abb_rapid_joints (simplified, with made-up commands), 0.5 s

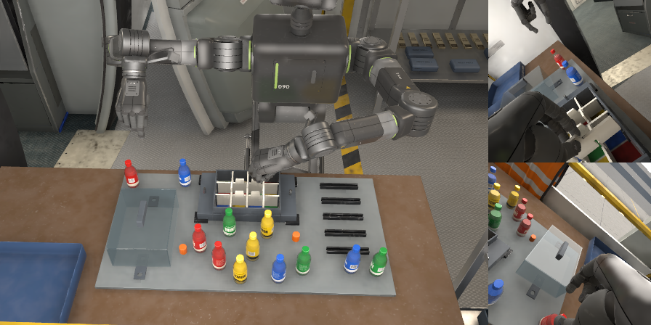R joints 124 90 -78 115 -91 88 -155, 400 -428 214, 6 0 -100, 100 0 6, 20, tips 15 23 125, 15 71 125, 6 44 75, -10 40 66, -22 39 60. L joints 105 14 -86 79 123 -61 -34, 472 -104 118, -9 -11 -99, 8 99 -12, 0, tips 15 -40 124, 22 -55 125, 3 -54 124, -10 -40 66, -22 -39 59. Torso joints 205. Base. Camera 1336 -132 1087, -69 -2 -73, -3 100 0
T_ROB_R: MoveAbsJ [123.8,90.5,-78.1,115.5,-90.7,88.1,-155.0], v10, fine, tool0;
T_ROB_R: g_MoveTo 19.9;
T_ROB_R: Set_thumb [14.6,22.6,124.7];
T_ROB_R: Set_index [15.2,71.4,125.4];
T_ROB_R: Set_middle [6.3,43.6,74.5];
T_ROB_R: Set_ring [-10.1,39.9,66.2];
T_ROB_R: Set_little [-21.6,39.4,59.7];
T_ROB_L: MoveAbsJ [104.8,14.3,-86.2,78.8,123.0,-61.4,-34.0], v10, fine, tool0;
T_ROB_L: g_MoveTo 0.0;
T_ROB_L: Set_thumb [15.3,-39.6,124.5];
T_ROB_L: Set_index [22.1,-55.3,125.4];
T_ROB_L: Set_middle [3.5,-53.6,124.4];
T_ROB_L: Set_ring [-10.0,-40.4,66.1];
T_ROB_L: Set_little [-21.5,-39.1,59.5];
Set_torso [205.0];
Set_base [0.0,0.0,0.0];

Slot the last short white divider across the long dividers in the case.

T_ROB_R: g_MoveTo 19.7;
T_ROB_R: Set_thumb [14.8,22.5,124.7];
T_ROB_R: Set_index [15.1,71.7,125.4];
T_ROB_R: Set_middle [6.3,43.6,74.6];
T_ROB_R: Set_little [-21.4,39.4,59.8];
T_ROB_L: MoveAbsJ [105.2,15.4,-87.2,82.6,120.1,-58.5,-32.6], v40, fine, tool0;
T_ROB_L: Set_thumb [15.4,-48.0,122.2];
T_ROB_L: Set_index [21.3,-52.2,124.2];
T_ROB_L: Set_middle [3.9,-49.2,122.3];
T_ROB_L: Set_ring [-10.1,-40.6,66.0];
T_ROB_L: Set_little [-21.1,-39.0,58.7];
Set_base [0.1,0.1,0.0];
